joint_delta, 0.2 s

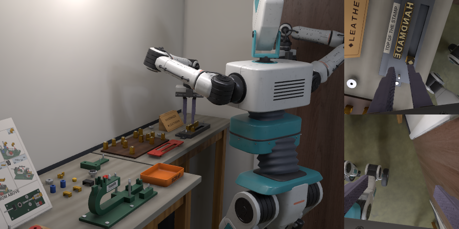R joints 10 115 20 125 -52 98 -140, 280 -340 240, 0 0 -100, 0 -100 0, 128. L joints 107 22 -108 95 -75 78 29, 458 69 73, 1 0 -100, -65 -76 0, 24. Torso joints 332. Base. Camera -1238 1365 632, 79 -56 -24, -57 -82 2

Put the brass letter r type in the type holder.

R500500500501500500500500 L521543469522507487726500 B500500500
